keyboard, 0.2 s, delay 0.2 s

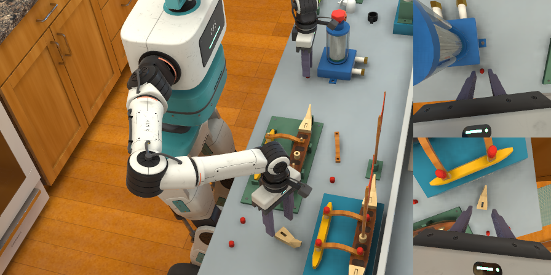R 12 1315 919, 0 100 -1, -74 0 -67, 58. L 155 1330 1538, 0 100 0, -27 0 -96, 36. Base. Camera 1368, -10 72 69, 99 14 0

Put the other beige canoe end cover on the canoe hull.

R> f14
